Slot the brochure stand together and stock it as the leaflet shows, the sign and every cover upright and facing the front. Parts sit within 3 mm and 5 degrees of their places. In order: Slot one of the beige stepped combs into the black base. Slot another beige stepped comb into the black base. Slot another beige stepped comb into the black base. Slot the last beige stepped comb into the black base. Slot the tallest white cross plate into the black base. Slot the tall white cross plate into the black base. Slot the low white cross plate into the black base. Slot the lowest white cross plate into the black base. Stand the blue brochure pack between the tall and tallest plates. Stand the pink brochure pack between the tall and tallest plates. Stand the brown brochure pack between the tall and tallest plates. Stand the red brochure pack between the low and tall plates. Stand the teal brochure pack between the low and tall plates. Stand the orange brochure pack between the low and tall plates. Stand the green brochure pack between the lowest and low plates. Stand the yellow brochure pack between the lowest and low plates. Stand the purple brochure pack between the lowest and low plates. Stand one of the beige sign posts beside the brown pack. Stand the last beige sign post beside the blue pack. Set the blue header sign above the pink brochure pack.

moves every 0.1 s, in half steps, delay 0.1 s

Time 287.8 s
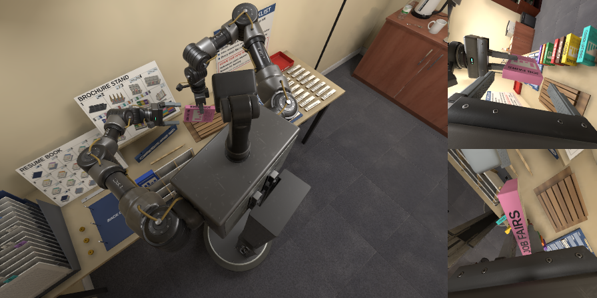C561 R467705417500599489479510597023e518618454 L441703411592529526474595484110e387662326

hold
hold
L510504503
L521508508
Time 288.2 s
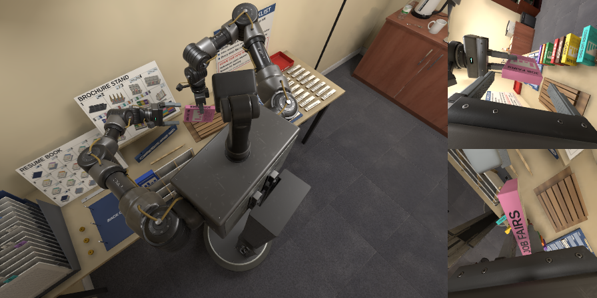C561 R467705417500599489479510597023e518618454 L441703411592529526474595484110e387662326

L535512513
L545516514
L541512511
L527508506
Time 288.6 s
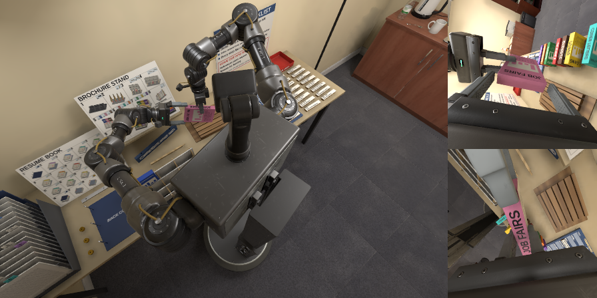C561 R467705417500599489479510597023e518618454 L449706414592529526474595484110e391665329

hold
L502500500500500500460
L500498500500500500460
L500500500500502500460
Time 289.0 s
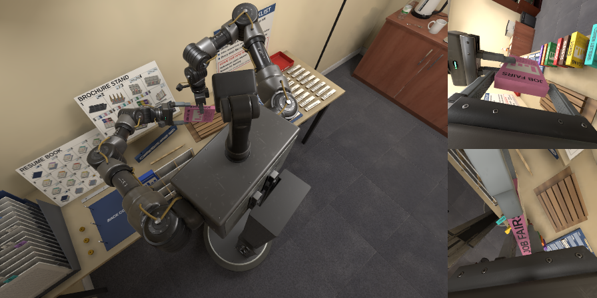C561 R467705417500599490479510597023e518618454 L451707414592529526474595484109e392666330

L500500500500500500460
L500500498500500500490
L500500498500500500490
R500498498500500500520 L500500498500500500490
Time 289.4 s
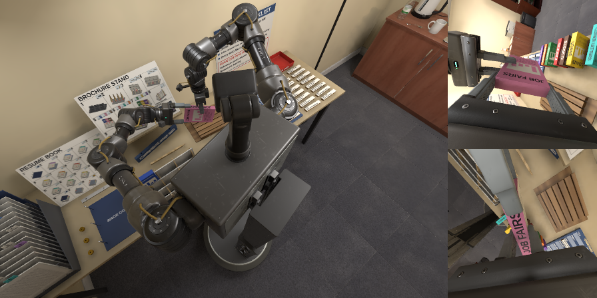C561 R467705417500599489479510597023e518618454 L452706414592529526475595484095e392666330

hold
R500498500
hold
R502496500
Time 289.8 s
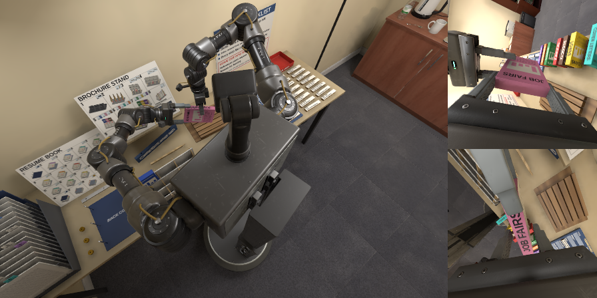C561 R467705417500599489479510597043e518618454 L451707414592529526474595484095e392666330

R508484499 L498496494502502500500
R516468499 L491492485506506503500
R536446499e544458496 L479482466511512511500
R556432497e565434491 L469472444517520517500e463442471
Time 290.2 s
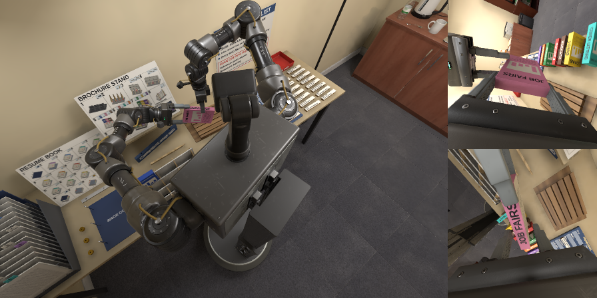C561 R470700418500599489479510597043e521616454 L450706412592531524471595488095e391665329

R566440493e572444492 L456460423526528522500
R563456489e564468497 L446454408532534525500
R544474492e544484498 L440452403536536525500
R524488498500500498486 L436452403538536523500
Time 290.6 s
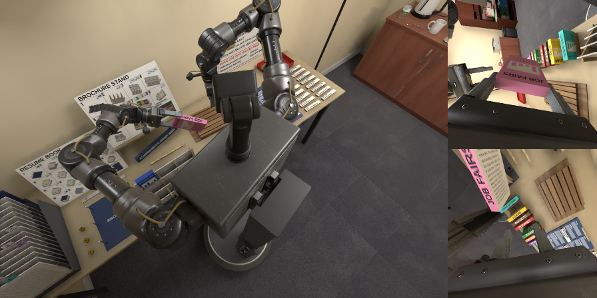C561 R483688416499599490479510597043e535605452 L440698395589544512454588515095e382649321

R510502499500502498500 L436452405540536519500
R504514498500506498500 L436450405540538517500
R509536493502514496500 L436450403542538517500
R517560491503524494500 L440450407543536512500
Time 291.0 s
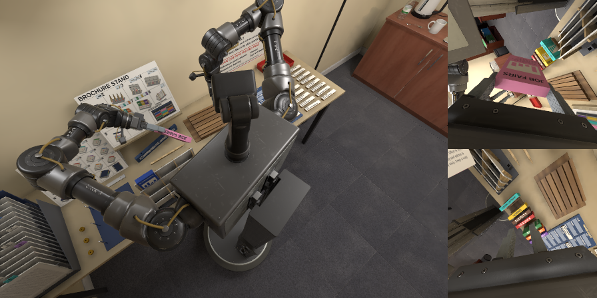C561 R485690416500599490482510598029e538605453 L426687374583555503451570552095e375629306

R525586488503534492500 L442448406545538508500e500418424
R527602488503542490500 L444452410541542507500
R529610486503546488500e455568516 L456464425535548505500
R529612486503546488500e455574512 L469478442527556506500
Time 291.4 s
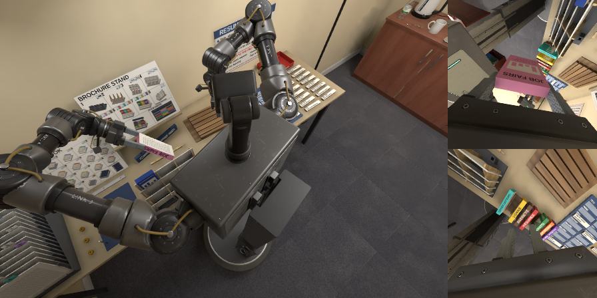C561 R490709413505600492510508599029e531615456 L414677354579561498467545583095e375611290

R531614487503546488500e463586511 L485492461519570508500e567426583
R533610487501544490500e475590510 L498504478511578511500e591436627
R531602487499542490500e487586507 L505508492507576511500e605448634
R529594490499538490500e494580504 L506510496507570511500e602470622
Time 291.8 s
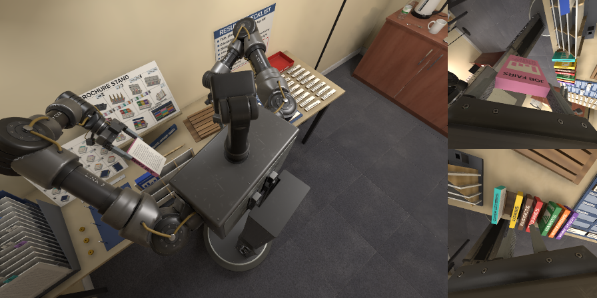C561 R497734410512599490544504590029e522633458 L411677346566568467513532594095e389595304

R527594484499538490500e502580502 L503514492509572509500e597492610
R524598480497542490500e510584499 L501514490511578509500e594496591
R524596480497540490500 L499516492513584507500e584492565
R521582486497534492500 L502516498512586505500e561488539
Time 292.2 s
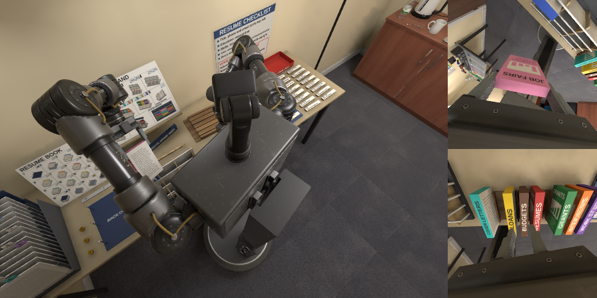C561 R502756407516597484569501572029e522652459 L411680345535576444559528575095e409591326

R515556491498524496500e528558498 L502514502514586503500e536488519
R510532495498514498500e530542500 L502514502514586501500e524484502
R504514496e518522501 L502514502514584499500e521478492
R500502496500502500500 L502514504516582497500e507480485
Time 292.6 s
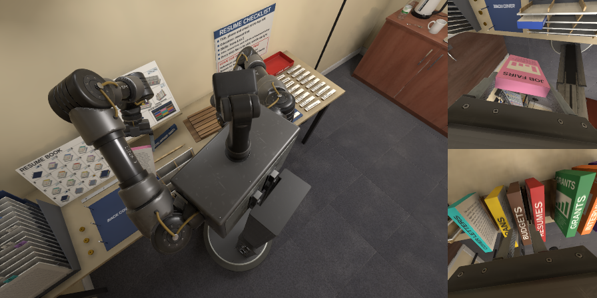C561 R506767405517596479579499561029e526665458 L412683345495582443593524527095e418588331

L504514506515584493500
L505514508511582489500
L509514509509582489500
L511512511509582487500
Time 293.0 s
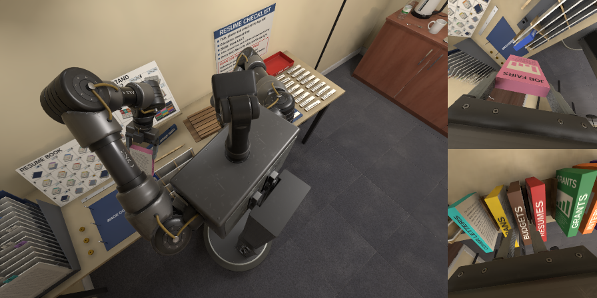C561 R505767405516596479580499560029e527666458 L412687347469588465593519467095e419583327

L513512509507580485500
L513512507505582486500e483486469
L515512507503582484500e477490468
L517512507499582484500e465500469
